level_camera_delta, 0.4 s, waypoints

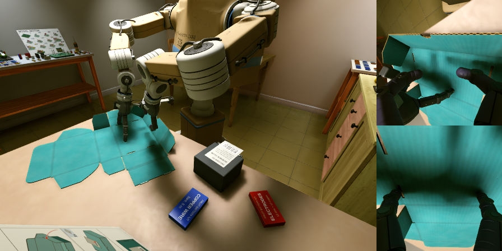R -292 449 654, -22 97 -12, 47 0 -88, 126, tips 0 -75 146, 0 75 146. L -163 387 637, -27 87 42, 42 50 -76, 54, tips 0 36 135, 0 -35 134. Base. Camera 465, 1 54 84, 100 -2 0

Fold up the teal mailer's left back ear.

R500510501500500500492t500506502i500494502 L498496482500500500501t500501500i500500500 B500500500
